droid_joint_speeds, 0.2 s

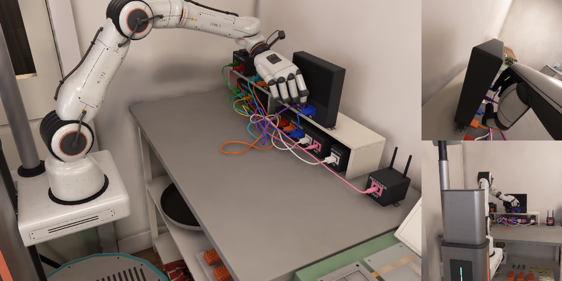R joints -10 32 77 -82 92 94, 750 -87 1006, 24 -24 -94, -5 -97 24, 23, tips 24 35 155, 24 97 157, 9 62 105, -14 59 92, -30 56 84. Torso joints 436. Base. Camera 55 -946 1504, 36 78 -51, 91 -42 -1

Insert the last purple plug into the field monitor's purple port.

[-0.03, -0.41, 0.41, -0.02, 0.02, 0.04, 0.83, 0.000, 0.000, 0.000, 0.000, 0.000, 0.000, 0.000, 0.000, 0.000, 0.000, 0.000, 0.000, 0.000, 0.000, 0.000, 0.000, 0.000, 0.000, 0.00]
